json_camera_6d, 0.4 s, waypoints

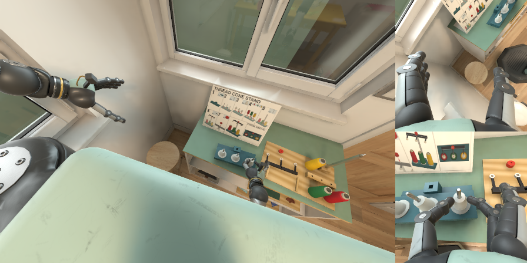R 322 180 769, 26 -40 88, 94 29 -15, 24, tips 0 -22 144, 23 78 145, 0 19 146, -23 78 145. L -300 -115 501, 52 3 85, 20 97 -16, 126, tips 0 76 145, 23 -74 147, 0 -74 147, -23 -74 147. Base. Camera 836, 0 -51 -86
{"right": {"position": [0.322, 0.180, 0.769], "rotation": [0.196, -0.867, -0.459, 0.944, 0.293, -0.149], "gripper": 0.024, "thumb": [0.000, -0.022, 0.144], "index": [0.023, 0.078, 0.145], "middle": [0.000, 0.019, 0.146], "ring": [-0.023, 0.078, 0.145]}, "left": {"position": [-0.300, -0.115, 0.501], "rotation": [0.830, -0.254, -0.496, 0.202, 0.967, -0.156], "gripper": 0.126, "thumb": [0.000, 0.076, 0.145], "index": [0.023, -0.074, 0.147], "middle": [0.000, -0.074, 0.147], "ring": [-0.023, -0.074, 0.147]}, "base": [0.000, 0.000, 0.000]}

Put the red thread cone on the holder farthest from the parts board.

{"right": {"position": [0.352, 0.194, 0.709], "rotation": [0.139, -0.886, -0.442, 0.972, 0.208, -0.112], "gripper": 0.054, "thumb": [0.000, -0.038, 0.145], "index": [0.023, 0.097, 0.133], "middle": [0.000, 0.036, 0.147], "ring": [-0.023, 0.096, 0.134]}, "left": {"position": [-0.301, -0.115, 0.501], "rotation": [0.831, -0.254, -0.496, 0.203, 0.967, -0.155], "gripper": 0.126, "thumb": [0.000, 0.076, 0.145], "index": [0.023, -0.074, 0.147], "middle": [0.000, -0.074, 0.147], "ring": [-0.023, -0.074, 0.147]}, "base": [0.000, 0.000, 0.000]}
